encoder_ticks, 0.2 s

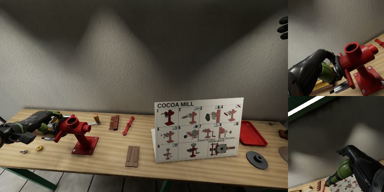R joints 20 101 38 122 110 -65 93, 350 -247 572, 39 78 -50, 91 -41 6, 96, tips 15 -12 123, 21 106 124, 4 106 125, -13 107 122, -28 104 102. L joints -11 34 42 128 56 -77 -2, 388 419 172, 32 -9 -94, -95 -2 -32, 36, tips 16 -19 124, 25 -70 125, 7 -71 125, -10 -43 56, -22 -42 51. Torso joints 427. Base. Head 4 40. Camera 105 6 607, 77 6 -64, 7 -100 0
2275,3197,2478,3437,3296,1313,3102,96,15,-12,123,21,106,124,4,106,125,-13,107,122,-28,104,102,1919,2439,2524,3507,2690,1172,2027,36,16,-19,124,25,-70,125,7,-71,125,-10,-43,56,-22,-42,51,427,0,0,2048,2096,2498

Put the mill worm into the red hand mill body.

2275,3197,2478,3437,3296,1313,3102,96,15,-12,123,21,106,124,4,106,125,-13,107,122,-28,104,102,1918,2440,2526,3507,2691,1171,2027,49,16,-12,123,25,-80,125,7,-81,125,-10,-43,59,-22,-40,55,427,0,0,2048,2096,2498
